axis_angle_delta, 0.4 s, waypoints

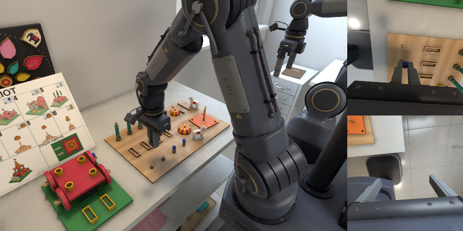R 251 -320 263, 0 0 -100, 0 -100 0, 110. L 409 224 106, 1 -1 -100, 100 1 1, 11. Base. Camera -23 580 600, 57 -59 -57, -71 -71 3

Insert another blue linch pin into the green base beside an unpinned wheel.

right position: 0.0 0.0 0.0
left position: 3.6 12.7 2.7; rotation: 0.88 0.43 0.21 0.2; gripper: 0.0
base: 0.0 0.0 0.0
